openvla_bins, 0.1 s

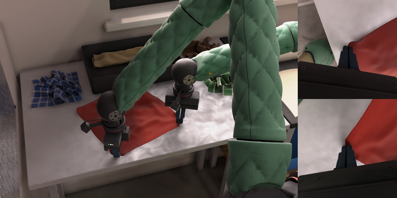R 108 71 1331, -3 75 66, -99 -12 8, 2. L -103 173 1215, 1 73 68, 12 -68 73, 2. Camera 943, 0 -75 -66

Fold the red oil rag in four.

125 121 121 128 129 129 0 125 120 123 128 127 127 0
